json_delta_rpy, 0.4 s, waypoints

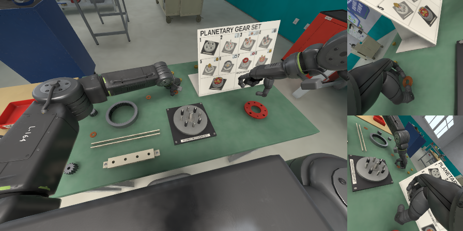R 353 -343 181, 1 0 -100, 82 58 0, 26, tips 14 13 90, 13 66 92, 5 37 62, -8 34 55, -18 33 49. L 557 -123 21, 0 0 -100, -77 64 0, 12, tips 15 -21 91, 15 -55 92, 5 -37 53, -8 -34 48, -18 -34 44. Base. Head -13 57. Camera 121 -17 480, 53 -12 -84, -22 -98 0

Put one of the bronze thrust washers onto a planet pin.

{"right": {"position": {"x": 0.1, "y": -0.3, "z": -0.1}, "rotation": {"roll": -0.1, "pitch": 0.0, "yaw": 0.0}, "thumb": {"thumb_x": -0.1, "thumb_y": -0.2, "thumb_z": 1.0}, "index": {"index_x": -0.3, "index_y": 0.1, "index_z": 0.0}, "middle": {"middle_x": 0.0, "middle_y": 0.0, "middle_z": -0.6}, "ring": {"ring_x": 0.0, "ring_y": 0.1, "ring_z": -1.5}, "little": {"little_x": 0.2, "little_y": 0.0, "little_z": 0.0}}, "left": {"position": {"x": -30.8, "y": -5.5, "z": 66.2}, "rotation": {"roll": -0.1, "pitch": -0.1, "yaw": 0.1}, "grip": 0.00, "thumb": {"thumb_x": -0.1, "thumb_y": -5.0, "thumb_z": -2.2}, "index": {"index_x": 1.0, "index_y": 6.7, "index_z": -2.5}, "middle": {"middle_x": 0.0, "middle_y": -0.2, "middle_z": -0.3}, "ring": {"ring_x": 0.0, "ring_y": -0.3, "ring_z": -0.3}, "little": {"little_x": 0.3, "little_y": 0.0, "little_z": -0.1}}, "base": {"forward": 0.9, "left": 0.7, "turn_left": 0.1}, "head": {"pan": 0.2, "tilt": -0.1}}
